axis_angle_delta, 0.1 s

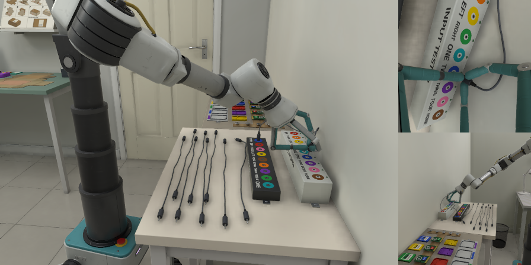R 744 -41 73, 64 22 -74, 76 -5 64, 7, tips 0 -8 165, 9 3 167, -12 6 167. Base. Camera 611 -817 426, -23 90 -38, 97 25 0

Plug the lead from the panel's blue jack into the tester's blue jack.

position: -0.1 0.0 -0.6; gripper: 0.0; thumb: 0.0 0.0 0.0; index: -1.2 0.1 -0.6; middle: 1.5 -0.4 -0.9
base: 0.0 0.0 0.0
